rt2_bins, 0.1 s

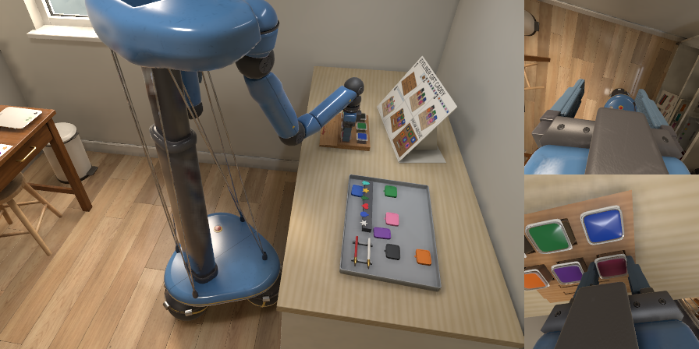R 542 -246 887, 0 0 -100, -77 -64 0, 51. L 244 497 962, 14 25 -96, 70 -71 -8, 94. Base. Camera -569 -1019 1840, 48 57 -67, 76 -65 -1

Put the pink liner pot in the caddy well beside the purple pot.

0 128 128 128 128 128 128 85 128 128 128 128 128 128 0 128 128 128
